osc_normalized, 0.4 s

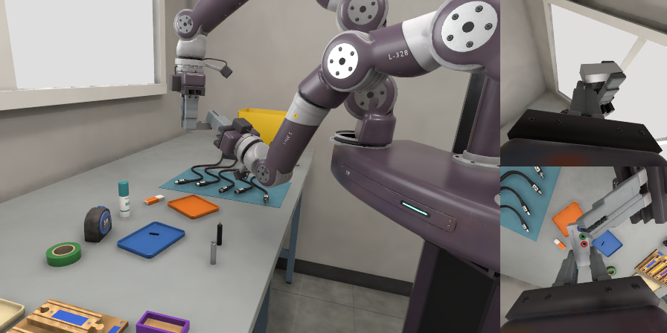R 410 -404 256, 3 0 -100, -13 99 -1, 26. L 350 -391 274, 43 -82 38, 88 47 0, 4. Camera 517 390 392, -31 -90 -29, -95 31 6

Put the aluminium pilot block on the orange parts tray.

[0.000, 0.000, 0.000, 0.000, 0.000, 0.000, 0.67, -0.002, 0.001, 0.000, 0.000, 0.000, 0.000, 0.61]
